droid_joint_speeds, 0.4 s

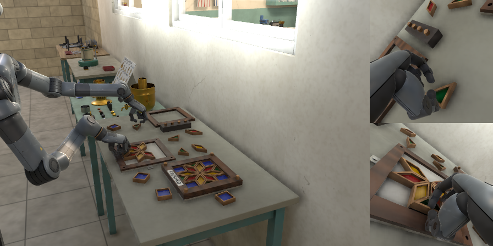R joints 19 13 -60 95 -25 -82 81, 514 15 845, 20 -3 -98, 95 -22 20, 0, tips 17 37 108, 25 54 109, 6 45 63, -14 43 56. L joints 37 44 -32 65 58 -56 -6, 686 357 855, -11 4 -99, -95 30 12, 4, tips 17 -32 108, 25 -61 109, 6 -43 75, -13 -40 67. Torso joints 710. Base. Camera 242 -1384 1547, 36 86 -37, 92 -39 -2

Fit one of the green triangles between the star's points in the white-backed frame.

[-0.01, 0.00, -0.01, -0.04, -0.02, 0.04, 0.03, 1.00, 0.000, 0.000, 0.000, 0.000, 0.000, 0.000, 0.000, 0.000, 0.000, 0.000, 0.000, 0.000, 0.00, 0.00, 0.00, -0.01, 0.00, 0.00, 0.00, 0.96, 0.000, 0.000, 0.000, 0.000, 0.000, 0.000, 0.000, 0.000, 0.000, 0.000, 0.000, 0.000, 0.000, 0.000, 0.000, 0.000]
